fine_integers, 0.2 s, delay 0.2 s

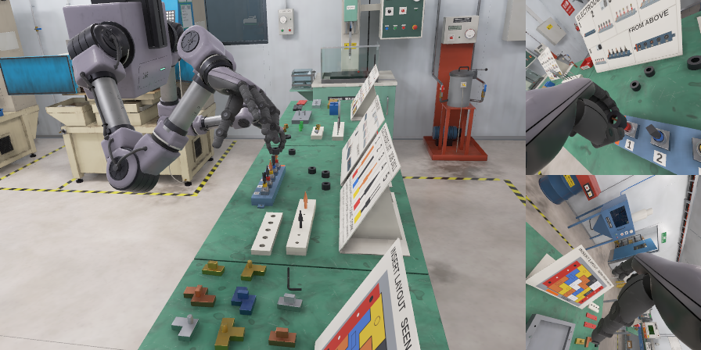R 483 -506 443, 2 -58 -82, 96 -23 19, 96, tips 15 -12 123, 26 105 124, 5 106 125, -16 106 122, -40 102 103. L 370 392 114, 0 0 -100, -73 -68 0, 25, tips 15 -26 124, 22 -67 125, 5 -66 125, -12 -43 56, -28 -40 51. Base. Camera 670 -1210 666, -20 90 -38, 98 19 -6
48267,-50591,44314,20833,15488,-4618,9600,1504,-1198,12309,2592,10544,12443,500,10620,12530,-1610,10619,12174,-3972,10202,10318,37049,39171,11371,-28789,12556,74,2473,1502,-2640,12438,2224,-6673,12507,500,-6553,12490,-1178,-4295,5589,-2770,-3994,5063,0,0,0

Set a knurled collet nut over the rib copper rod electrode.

48266,-50581,44306,20835,15490,-4616,9600,1500,-1194,12310,2592,10539,12445,500,10616,12531,-1610,10615,12175,-3972,10200,10320,37051,39178,10639,-28782,12547,53,1008,1702,-4840,11738,2126,-5507,12151,500,-5753,12190,-1170,-4304,5591,-2729,-3920,5126,-1,-20,1
